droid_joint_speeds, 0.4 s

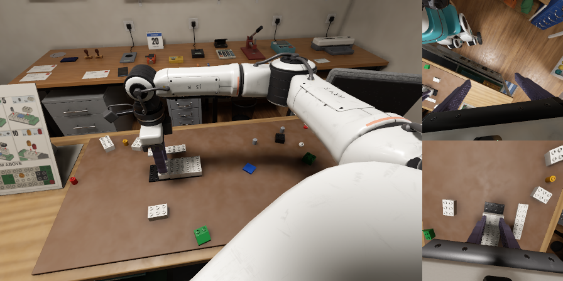R joints 81 40 -86 88 -97 88 -8, 515 -216 915, 1 0 -100, 83 -56 1, 37. L joints 2 132 25 95 137 -106 21, 332 376 1275, 0 0 -100, 0 100 0, 128. Torso joints 397. Base. Head -43 43. Camera 131 -56 1372, 54 -50 -68, -68 -73 0

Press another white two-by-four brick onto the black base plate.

[-0.05, -0.03, -0.09, -0.07, -0.02, -0.12, -0.03, 0.71, -0.04, 0.02, 0.01, -0.03, 0.01, 0.01, -0.01, 0.00, -0.002, 0.000, 0.000, 0.000, 0.00, 0.00]
